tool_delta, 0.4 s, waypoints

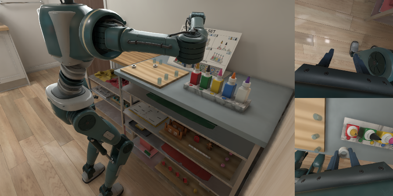R 217 300 809, -1 100 0, 93 1 -36, 29. L -450 847 1082, 0 100 -1, 71 0 -71, 61. Base. Camera 1309, 1 53 85, 100 -1 0

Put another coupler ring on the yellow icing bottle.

R495631467499500450494 L500500500
